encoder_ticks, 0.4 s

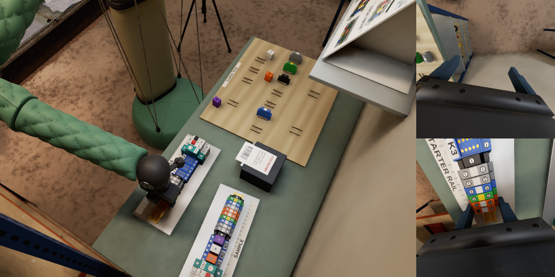R joints 58 64 -78 91 -105 74 -81, 752 -518 39, 1 0 -100, 95 32 1, 53. L joints 6 106 -25 128 91 -65 34, 499 547 254, 0 0 -100, 0 100 0, 110. Torso joints 865. Base. Camera 1075 -625 953, -37 34 -86, 67 74 0
2710,2774,1165,3088,855,2884,1130,53,2115,3255,1763,3506,3089,1306,2431,110,865,0,0,2048

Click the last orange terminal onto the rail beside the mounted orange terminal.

2712,2774,1167,3090,857,2888,1131,65,2114,3254,1763,3505,3088,1306,2431,110,865,0,0,2048
